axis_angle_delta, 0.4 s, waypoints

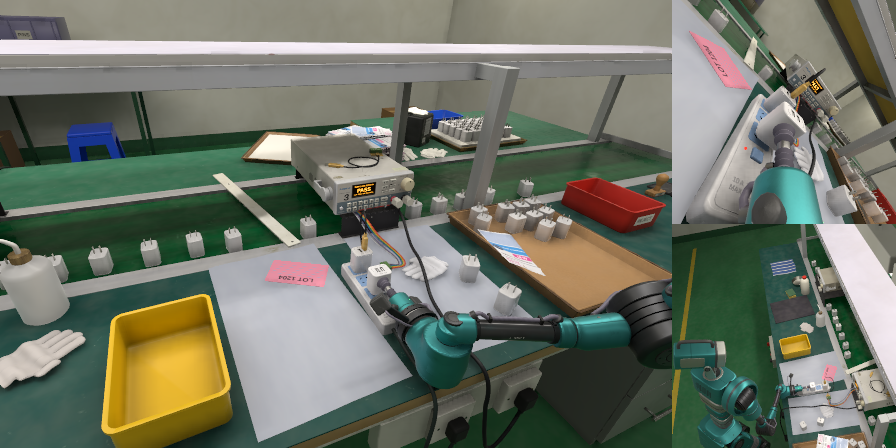R 438 -271 63, 71 -71 0, -32 -32 89, 0. Camera 327 260 496, 32 -80 -50, -92 -39 3

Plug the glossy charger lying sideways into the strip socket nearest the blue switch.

rotation: 0.42 -0.14 0.90 0.1; gripper: 4.0
